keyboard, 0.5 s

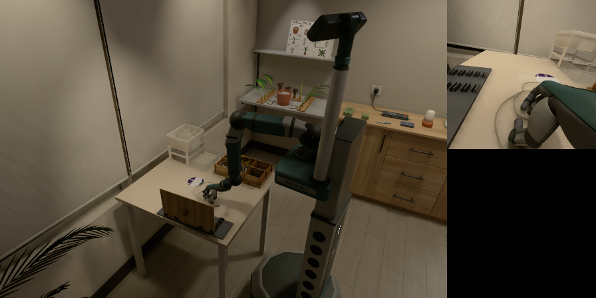R -100 1152 1366, -41 86 -31, -61 -1 79, 11, tips 17 27 106, 18 63 108, 6 43 74. Base. Camera 1151, 0 51 86, 100 0 0

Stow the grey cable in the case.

> f4 w1 x11 thumb 1 9 -2 index 1 -7 -2 middle 0 0 -2
